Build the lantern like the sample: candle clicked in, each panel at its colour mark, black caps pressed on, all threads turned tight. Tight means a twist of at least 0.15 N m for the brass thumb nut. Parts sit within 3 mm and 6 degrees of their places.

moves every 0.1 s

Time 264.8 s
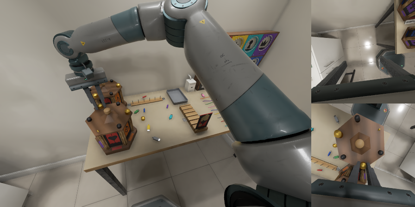C542 R435591344500600500408500460024e518507336 L343561291500600500597500526128e346503206 E484542

R501499500500574500500
R501499500500574500500
R501499500500574500500e488478480
R501499500500575500500
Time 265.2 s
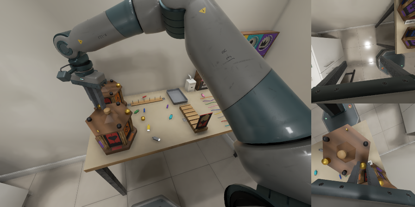C542 R435591344500600499408500539024e516500331 L343561291500600500597500526128e346503206 E484542

R501498500501575499500
R501498500501571499500
R501498500501552499500
hold
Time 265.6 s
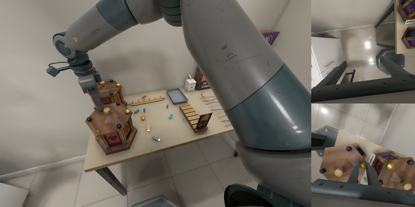C542 R435591344500600500460500592024e512493324 L343561291500600500597500526128e346503206 E484542

R501498500500513500500
hold
hold
hold
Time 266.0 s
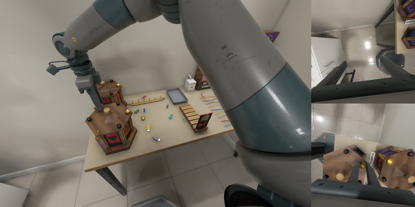C542 R435591344500600500471500596024e512492323 L343561291500600500597500526128e346503206 E484542

R501498500500499500510
hold
hold
hold
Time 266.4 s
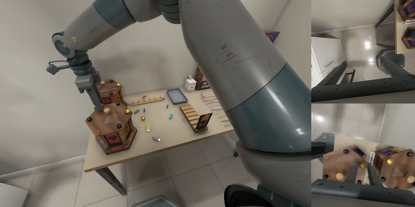C542 R435591344500600500470500596034e512492323 L343561291500600500597500526128e346503206 E484542

R502499499500496500500
R502499499500477500500
R502499499500456500500
R502500499500439501500
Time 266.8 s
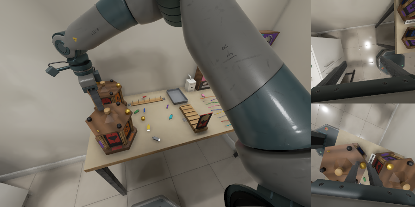C542 R435591344500600500445500584034e513494325 L343561291500600500597500526128e346503206 E484542

R501500500500431501500
R501499500500427500500
R501499499500426500500
R501499499500426500500
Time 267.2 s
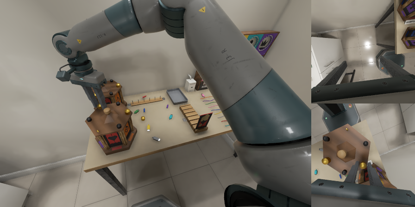C542 R435591344500600500402500519034e516501332 L343561291500600500597500526128e346503206 E484542

R501499499500426500500
R501499500500426500500
R501499499500426500500e503522513
R502499500500426500500
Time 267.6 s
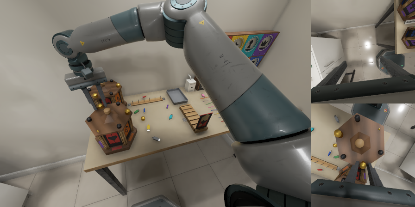C542 R435591344500600500419500442034e518508337 L343561291500600500597500526128e346503206 E484542

R502499499500426500500
R501499499500425500500
R501500499500425500500
R501499499499426500500e500520508
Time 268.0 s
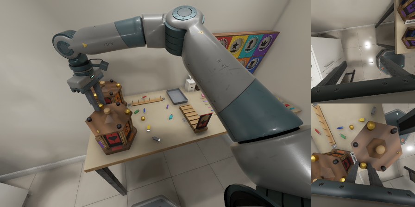C542 R435591344500600500487500401034e520515340 L343561291500600500597500526128e346503206 E484542

R501499499499426500500
R502499499500426500500
R501499500500426500500
R501499500500426500500
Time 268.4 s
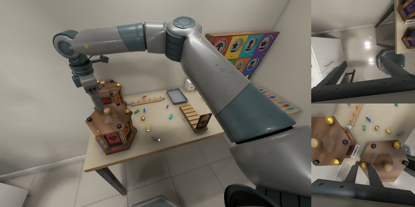C542 R435591344500600500563500423034e520520343 L343561291500600500597500526128e346503206 E484542

R501499500500426500500e498515504
R501499499500425500500
R502499499500425500500
R502499499500425500500
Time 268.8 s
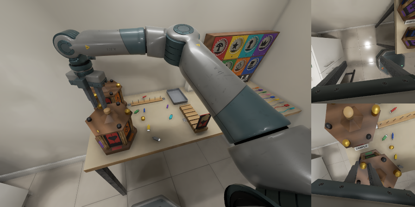C542 R435591344500600500600500494034e520525344 L343561291500600500597500526128e346503206 E484542

R502500499500426500500
R501499499500426500500
R501499499500426500500
R501499499500426500500e496510501
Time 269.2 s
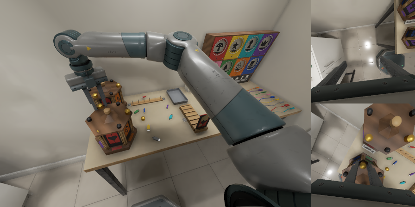C542 R435591344500600500573500568034e520529345 L343561291500600500597500526128e346503206 E484542

R501499499500429500500
R501499499500448500500
R501499499500470500500
hold
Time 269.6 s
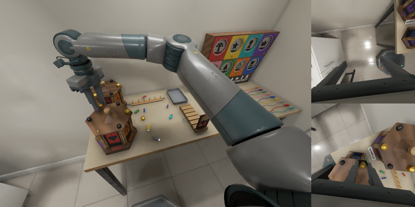C542 R435591344500600500527500596034e520531346 L343561291500600500597500526128e346503206 E484542

R501499499501496500466
hold
hold
R502499500500500500500
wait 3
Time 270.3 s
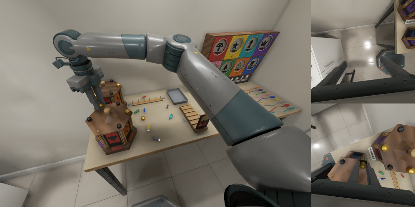C542 R435591344500600500525500597024e520531346 L343561291500600500597500526128e346503206 E484542

hold
R502499499500523500500
R502499499500545500500
R502499499500563500500
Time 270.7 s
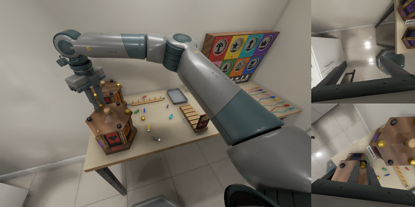C542 R435591344500600500551500586024e520531346 L343561291500600500597500526128e346503206 E484542

R501499499500571500500
R501499499500574500500e498487496
R501499499500574500500
R501499499500574500500
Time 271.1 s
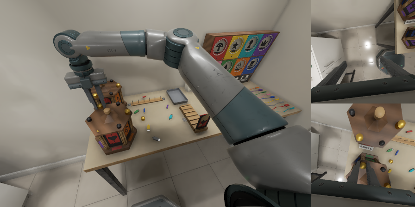C542 R435591344500600500597500523024e520527345 L343561291500600500597500526128e346503206 E484542

R501499499500574500500
R501499499500574500500
R501499499500574500500
R501499499500575500500
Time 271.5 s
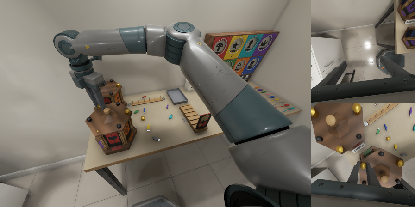C542 R435591344500600500584500445024e520523344 L343561291500600500597500526128e346503206 E484542

R501499499500575500500e496483493
R501499499500575500500
R501499499500574500500
R501499499500574500500
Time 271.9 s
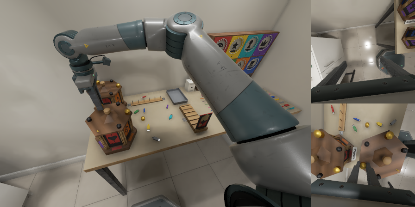C542 R435591344500600500517500401024e520518342 L343561291500600500597500526128e346503206 E484542

R500499500500574500500
R500499500500575500500
R500499500500575500500
R500499500500575500500e494481488
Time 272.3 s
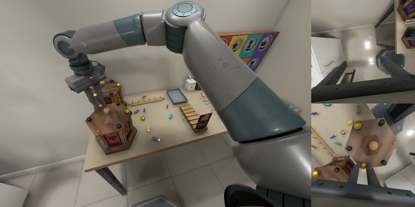C542 R435591344500600500440500420024e519513340 L343561291500600500597500526128e346503206 E484542

R500499500500574500500
R501499500500574500500
R501499500500574500500
R501499500501575500500
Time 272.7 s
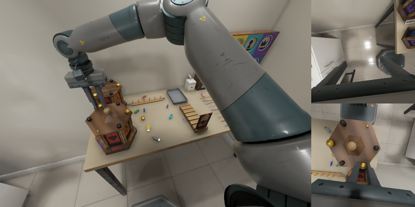C542 R435591344500600500401500489024e518506336 L343561291500600500597500526128e346503206 E484542

R501499500501575500500
R501499500501575500500
R501499500500574500500e487478480
R501499500500574500500
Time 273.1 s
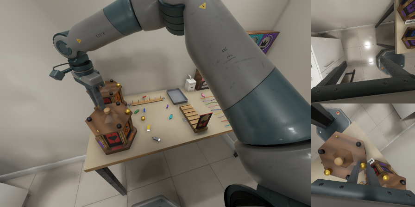C542 R435591344500600500424500565024e516499330 L343561291500600500597500526128e346503206 E484542

R501499500500571500500
R502499500500552499500
R502498500500530499500
hold
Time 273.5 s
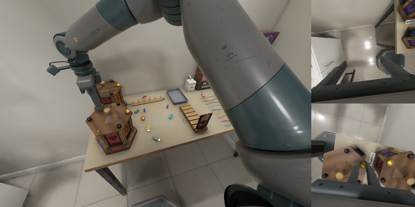C542 R435591344500600500468500595024e513493325 L343561291500600500597500526128e346503206 E484542

hold
hold
hold
R502498500500500500510
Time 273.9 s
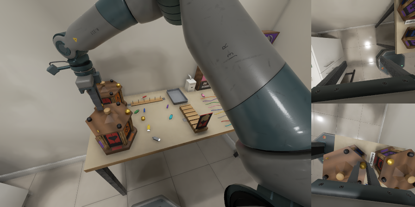C542 R435591344500600500470500596024e513493324 L343561291500600500597500526128e346503206 E484542

hold
hold
hold
R501500499500496500500
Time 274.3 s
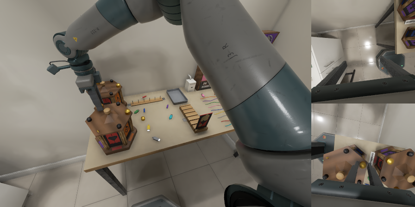C542 R435591344500600500470500595034e513493324 L343561291500600500597500526128e346503206 E484542

R501500499500477500500
R501500499500456500500
R501499499500439500500
R501499499500430500500
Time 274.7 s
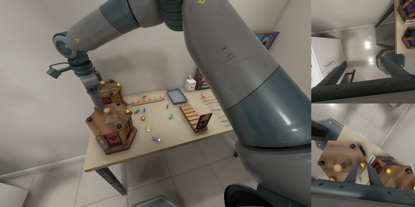C542 R435591344500600500430500572034e514496328 L343561291500600500597500526128e346503206 E484542

R501499500500427500500
R501499500500426500500
R501499499500426500500
R502499499500426501500
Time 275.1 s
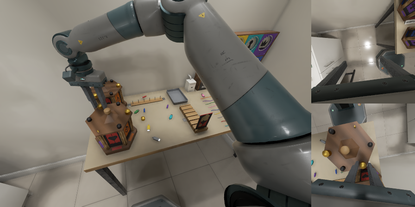C542 R435591344501600500400501499034e517504334 L343561291500600500597500526128e346503206 E484542

R502499499500426501500
R502499500500426501500
R501499500500426500500e501521510
R501499499500426500500
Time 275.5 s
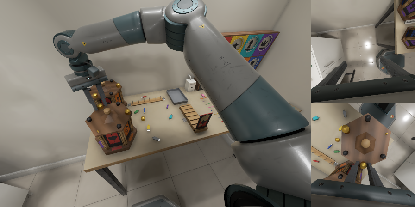C542 R435591344500600500432500426034e519511338 L343561291500600500597500526128e346503206 E484542

R501499499500426500500
R501499499500426500500
R501499500500426500500
R501499500500426500500
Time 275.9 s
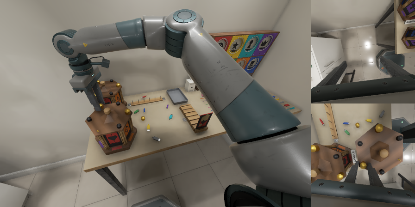C542 R435591344500600500507500400034e520517341 L343561291500600500597500526128e346503206 E484542

R501500499500426500500e499517506
R502499499500425500500
R502499499500425500500
R502499499500425500500
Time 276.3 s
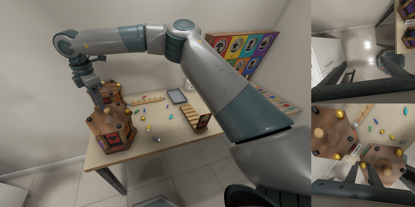C542 R435591344500600500578500437034e520522343 L343561291500600500597500526128e346503206 E484542

R501500499500426500500
R501499499500426500500
R501499499500426500500e497514503
R501499500500426500500
